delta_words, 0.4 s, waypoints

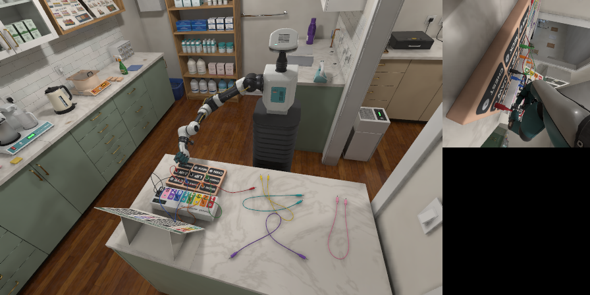R -362 936 883, -64 46 -61, 69 0 -72, 5, tips 18 32 107, 18 62 108, 6 43 74, -10 40 66, -22 39 60. Base. Camera 1898, -6 68 73, 100 9 0

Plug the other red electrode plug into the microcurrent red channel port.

R right 57 up 61 near 27 ccw 4 tipright 7 close 1t500500500i500500500m500500500r500500500l500500499 B500500500
